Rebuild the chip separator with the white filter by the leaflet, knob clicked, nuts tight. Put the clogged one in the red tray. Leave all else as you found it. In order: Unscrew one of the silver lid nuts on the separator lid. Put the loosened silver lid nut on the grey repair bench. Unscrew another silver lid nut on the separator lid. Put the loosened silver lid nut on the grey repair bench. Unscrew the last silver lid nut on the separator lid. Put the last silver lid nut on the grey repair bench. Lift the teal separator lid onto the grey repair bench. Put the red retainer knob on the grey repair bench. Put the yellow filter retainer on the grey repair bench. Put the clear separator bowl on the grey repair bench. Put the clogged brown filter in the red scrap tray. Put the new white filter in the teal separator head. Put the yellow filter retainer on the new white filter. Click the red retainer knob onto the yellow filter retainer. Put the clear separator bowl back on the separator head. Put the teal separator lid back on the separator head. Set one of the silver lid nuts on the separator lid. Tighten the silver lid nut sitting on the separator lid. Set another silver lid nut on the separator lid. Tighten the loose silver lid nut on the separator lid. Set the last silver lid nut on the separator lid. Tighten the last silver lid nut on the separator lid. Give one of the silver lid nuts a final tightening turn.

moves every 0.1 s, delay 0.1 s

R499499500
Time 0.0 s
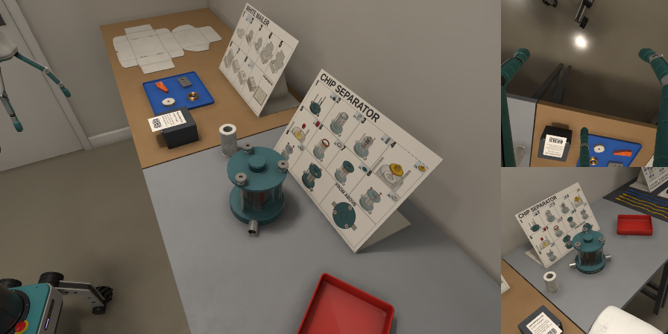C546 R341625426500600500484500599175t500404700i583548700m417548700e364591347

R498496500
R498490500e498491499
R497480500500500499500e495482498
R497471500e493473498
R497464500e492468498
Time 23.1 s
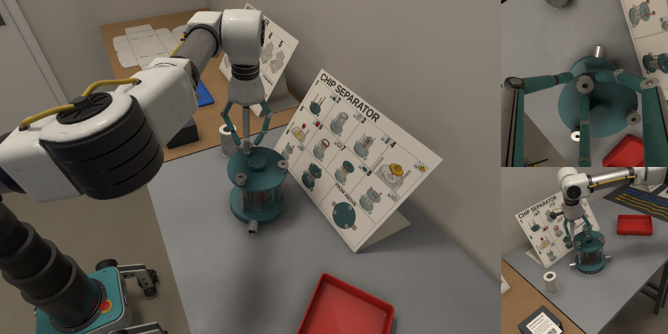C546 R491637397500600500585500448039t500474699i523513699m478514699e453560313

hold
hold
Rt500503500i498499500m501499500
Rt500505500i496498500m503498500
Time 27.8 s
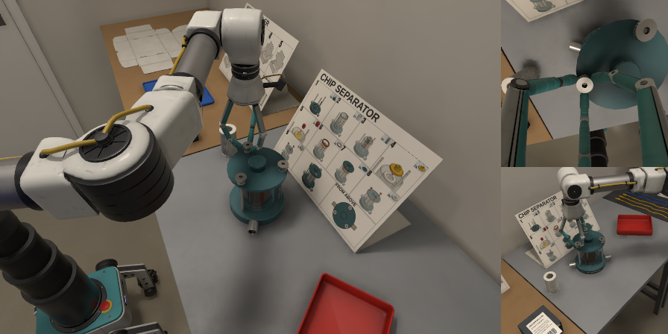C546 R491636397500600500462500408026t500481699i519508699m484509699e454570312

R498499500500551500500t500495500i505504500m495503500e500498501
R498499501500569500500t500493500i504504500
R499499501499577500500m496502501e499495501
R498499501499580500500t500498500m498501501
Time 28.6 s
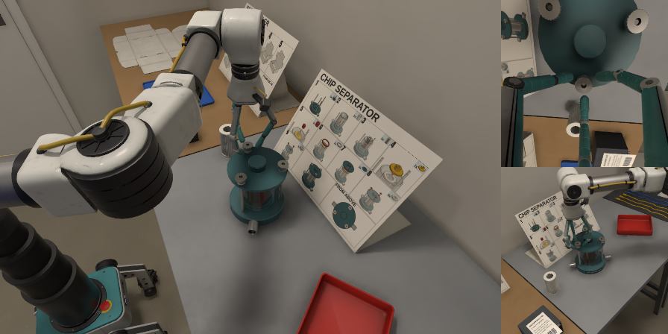C546 R491636397500600500402500522039t500473699i523513699m478513699e454568312

R498499500500582500500e500496501
R499499501500582500500
R499498501500582500500e499493501
R498498501500581500500
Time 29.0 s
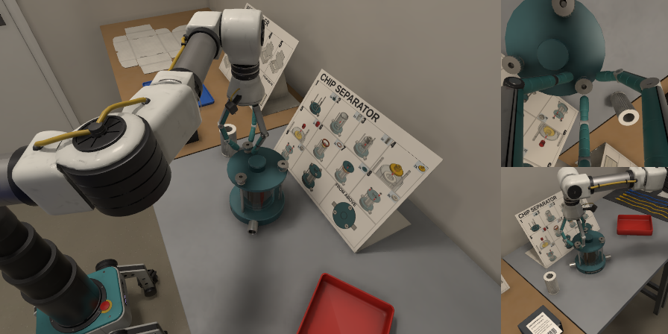C546 R491637397500600500455500589040t500473699i523513699m477513699e454566312

R498498500500581500500
R498499500500582500500e499494500
R499499500500582500500
R499499501500582500500
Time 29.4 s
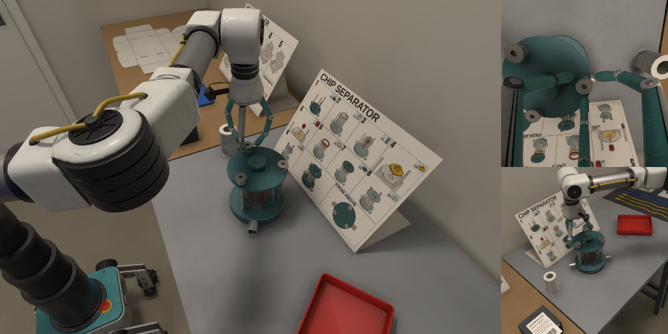C546 R491636397500600500540500592040t500473699i523513699m477513699e453564313

R498499501500582500500e499494502
R498499500500582500500
R499498500500582500500e498490501
R499498500500582500500
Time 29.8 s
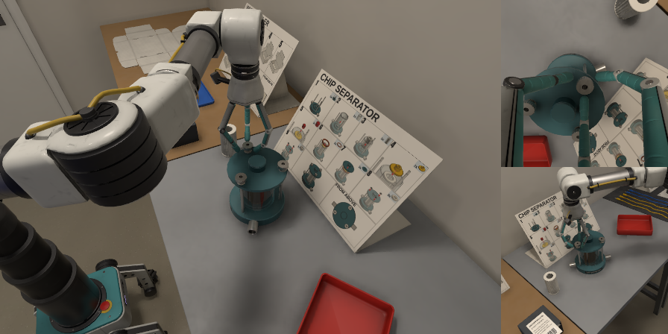C546 R491637397500600500596500527040t500473699i523513699m477513699e453562313

R499498501500582500500
R498499500500582500500e499494501
R498499500500577500500
R498498500500557499500
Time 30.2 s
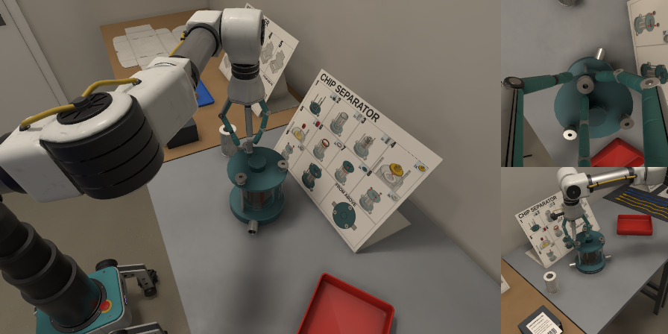C546 R491637397500600500582500443040t500473699i523513699m477513699e452559313

R498499501500533500500
hold
R499499501500505500500
hold
